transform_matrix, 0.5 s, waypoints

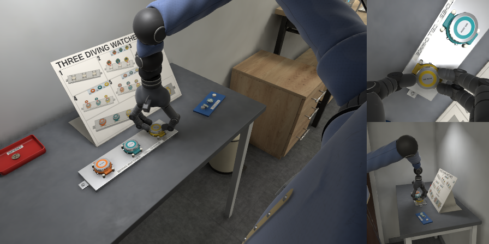R 628 -142 917, -1 0 -100, 87 50 0, 37, tips 0 -32 158, 15 27 160, -15 28 160. Base. Camera 109 281 1511, 51 -56 -65, -74 -68 0
matrix: -0.497 0.868 -0.005 0.628 0.868 0.497 0.003 -0.142 0.005 -0.003 -1.000 0.917; gripper: 0.037; thumb: 0.000 -0.032 0.158; index: 0.015 0.027 0.160; middle: -0.015 0.028 0.160
base: 0.000 0.000 0.000

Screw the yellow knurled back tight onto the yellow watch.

matrix: -0.495 0.869 -0.004 0.629 0.869 0.495 0.003 -0.142 0.005 -0.002 -1.000 0.916; gripper: 0.044; thumb: 0.000 -0.035 0.158; index: 0.015 0.029 0.160; middle: -0.015 0.031 0.160
